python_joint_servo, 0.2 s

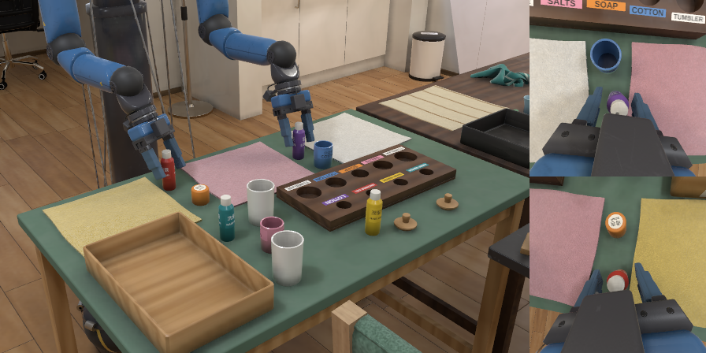R joints -10 -4 99 8 -65 -16, 506 -110 815, 45 21 -87, 42 -91 0, 60. L joints 6 -1 96 3 -71 -8, 524 248 814, 42 -1 -91, -3 -100 0, 54. Torso joints 721. Base. Camera 1740 -572 1458, -77 45 -46, 51 86 -1
right.servo_j([-0.177, -0.073, 1.719, 0.143, -1.141, -0.282])
right.gripper.move(0.060)
left.servo_j([0.102, -0.016, 1.684, 0.059, -1.234, -0.141])
left.gripper.move(0.054)
torso.move(0.721)
base.move(0.000, 0.000, 0.000)

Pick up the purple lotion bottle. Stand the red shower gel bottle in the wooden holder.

right.gripper.move(0.057)
left.gripper.move(0.051)
